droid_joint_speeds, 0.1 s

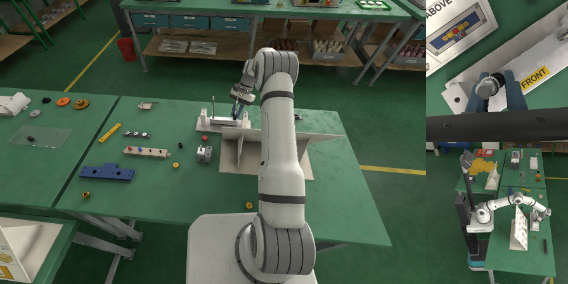R joints 4 59 67 15 77 27, 660 12 94, -37 28 -89, 61 79 0, 19. Torso joints 591. Base. Head -2 53. Camera -2 147 764, 60 -2 -80, -4 -100 0

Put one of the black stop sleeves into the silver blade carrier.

[0.00, 0.04, -0.06, 0.00, 0.02, 0.01, 1.00, 0.000, 0.000, 0.000, 0.00, 0.00, 0.00]
